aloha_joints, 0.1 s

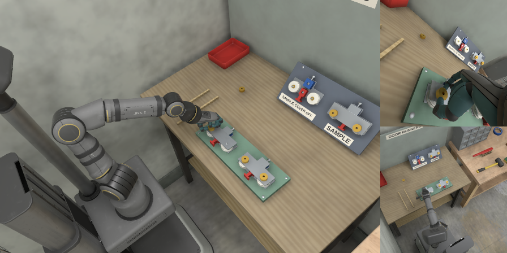R joints 57 -22 49 126 10 33 13, 433 -28 43, 0 0 -100, 91 -41 0, 11, tips 14 23 90, 15 55 92, 5 38 53. Torso joints 387. Base. Camera 102 -608 891, 25 59 -77, 80 -57 -17
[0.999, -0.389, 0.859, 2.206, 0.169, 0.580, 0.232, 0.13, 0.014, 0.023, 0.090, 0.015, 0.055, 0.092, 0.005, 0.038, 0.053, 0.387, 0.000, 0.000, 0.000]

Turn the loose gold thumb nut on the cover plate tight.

[0.965, -0.375, 0.825, 2.210, 0.177, 0.567, 0.172, 0.10, 0.013, 0.024, 0.090, 0.014, 0.055, 0.092, 0.005, 0.038, 0.052, 0.387, 0.000, 0.000, 0.000]
